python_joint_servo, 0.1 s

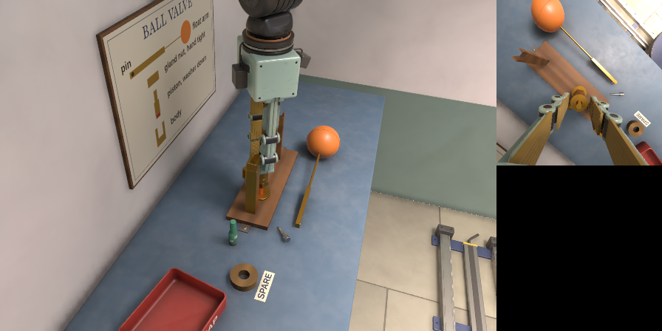R joints 33 50 84 0 46 111, 782 -486 123, 0 0 -100, -58 81 0, 48. Torso joints 163. Camera 596 175 645, 24 -74 -63, -95 -32 2
arm.servo_j([0.574, 0.869, 1.472, 0.000, 0.797, 1.946])
arm.gripper.move(0.048)
torso.move(0.163)

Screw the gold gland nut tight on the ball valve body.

arm.servo_j([0.574, 0.869, 1.472, 0.001, 0.797, 1.788])
arm.gripper.move(0.053)
